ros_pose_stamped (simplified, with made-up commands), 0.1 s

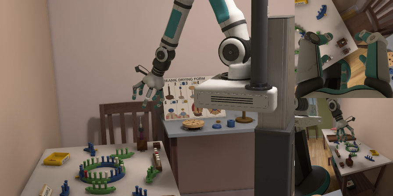R 515 -75 940, 48 -8 -88, -70 -64 -32, 98, tips 0 -57 147, 54 -18 146, 33 46 147, -34 46 147, -54 -18 147. Base. Camera -321 1466 1339, 46 -86 -22, -88 -46 -5
pose: {position: {x: 0.5152, y: -0.0753, z: 0.9402}, orientation: {x: -0.874, y: 0.418, z: -0.239, w: 0.070}}
gripper: {position: 0.0984}
thumb: {thumb_x: 0.0000, thumb_y: -0.0574, thumb_z: 0.1470}
index: {index_x: 0.0541, index_y: -0.0178, index_z: 0.1464}
middle: {middle_x: 0.0334, middle_y: 0.0461, middle_z: 0.1467}
ring: {ring_x: -0.0337, ring_y: 0.0464, ring_z: 0.1469}
little: {little_x: -0.0541, little_y: -0.0177, little_z: 0.1467}
base: {forward: 0.0000, left: 0.0000, turn_left: 0.000}

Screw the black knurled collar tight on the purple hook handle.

pose: {position: {x: 0.5081, y: -0.0748, z: 0.9486}, orientation: {x: -0.863, y: 0.413, z: -0.281, w: 0.079}}
gripper: {position: 0.0990}
thumb: {thumb_x: 0.0000, thumb_y: -0.0575, thumb_z: 0.1470}
index: {index_x: 0.0544, index_y: -0.0180, index_z: 0.1464}
middle: {middle_x: 0.0338, middle_y: 0.0459, middle_z: 0.1467}
ring: {ring_x: -0.0338, ring_y: 0.0467, ring_z: 0.1469}
little: {little_x: -0.0544, little_y: -0.0181, little_z: 0.1467}
base: {forward: -0.0001, left: 0.0001, turn_left: 0.000}
